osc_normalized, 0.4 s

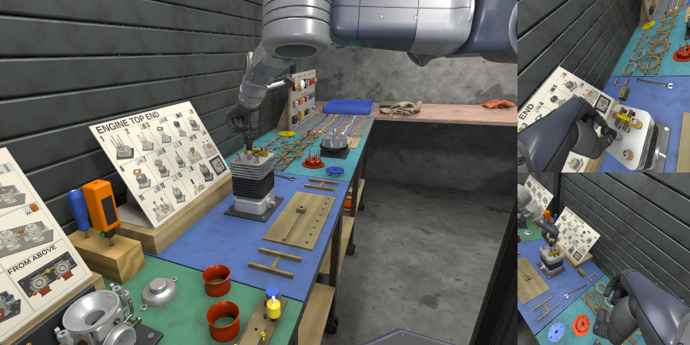R 456 -442 466, -6 17 -98, 94 34 0, 12, tips 17 28 106, 18 66 108, 7 44 74, -9 41 66, -21 39 59. L 608 -10 226, 2 -3 -100, -79 61 -4, 2, tips 16 -35 123, 16 -59 125, 6 -45 63, -11 -43 56, -22 -42 51. Base. Camera 232 735 457, 39 -84 -37, -91 -41 -4

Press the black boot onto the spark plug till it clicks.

[0.000, 0.000, 0.000, 0.000, 0.000, 0.000, 0.74, 0.000, 0.000, 0.000, 0.000, 0.000, 0.000, 0.000, 0.000, 0.000, 0.000, 0.000, 0.000, 0.000, 0.000, 0.000, 0.000, -0.002, -0.042, 0.000, 0.000, 0.000, 1.00, 0.000, 0.000, 0.000, 0.000, 0.000, 0.000, 0.000, 0.000, 0.000, 0.000, 0.000, 0.000, 0.000, 0.000, 0.000, 0.000, 0.000, 0.000]
